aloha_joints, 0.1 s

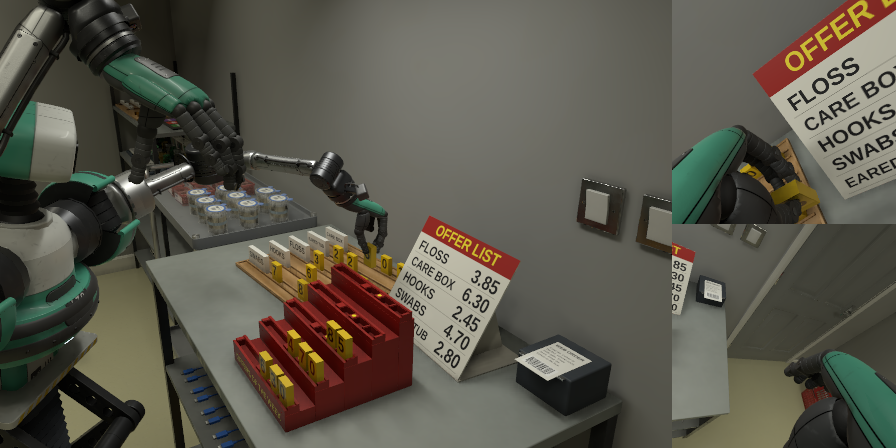R joints 137 45 -66 82 -93 115 -143, 455 -235 498, 0 0 -100, 100 0 0, 96, tips 15 -12 123, 21 106 124, 4 106 125, -13 107 122, -28 104 102. L joints 122 53 -109 83 68 -78 72, 636 361 173, 1 1 -100, -77 -64 -1, 9, tips 15 -32 124, 24 -55 126, 6 -57 125, -10 -42 56, -22 -41 51. Torso joints 217. Base. Camera 698 -833 660, -11 93 -34, 99 11 -1
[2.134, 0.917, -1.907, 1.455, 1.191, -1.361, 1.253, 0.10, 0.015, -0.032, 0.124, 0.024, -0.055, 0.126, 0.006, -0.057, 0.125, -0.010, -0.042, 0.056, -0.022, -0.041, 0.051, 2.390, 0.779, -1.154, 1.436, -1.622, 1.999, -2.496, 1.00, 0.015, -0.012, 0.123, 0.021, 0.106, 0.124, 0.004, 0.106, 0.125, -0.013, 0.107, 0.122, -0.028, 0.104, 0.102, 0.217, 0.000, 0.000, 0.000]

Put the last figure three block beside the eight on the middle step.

[2.215, 0.851, -1.913, 1.505, 1.259, -1.447, 1.303, 0.00, 0.016, -0.045, 0.120, 0.023, -0.048, 0.123, 0.006, -0.051, 0.123, -0.011, -0.042, 0.056, -0.021, -0.041, 0.052, 2.394, 0.777, -1.153, 1.432, -1.623, 2.000, -2.498, 1.00, 0.015, -0.012, 0.123, 0.021, 0.106, 0.124, 0.004, 0.106, 0.125, -0.013, 0.107, 0.122, -0.028, 0.104, 0.102, 0.216, 0.000, 0.000, 0.000]
